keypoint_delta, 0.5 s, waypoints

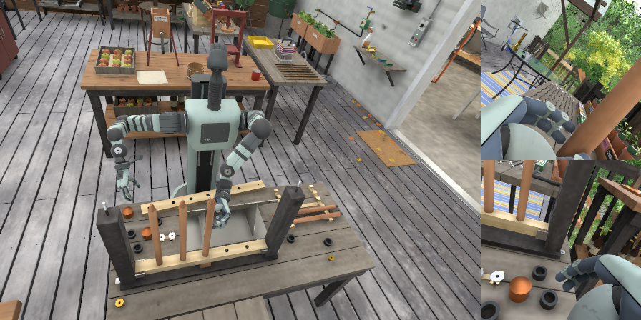R -347 993 766, 48 87 -8, -17 0 -99, 65, tips 13 0 104, 20 78 105, 5 78 105, -8 34 55. L 17 840 542, -64 0 -77, -77 -1 64, 25, tips 18 -20 104, 23 -57 105, 5 -58 106, -9 -37 47. Base. Camera 1814, 10 68 73, 99 -15 0

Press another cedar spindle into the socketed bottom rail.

R500500500501500505499500496t500500500i500500500m500500500r500500500 L629440592517621527529601508t496505501i497494500m500494499r501503508 B500500500
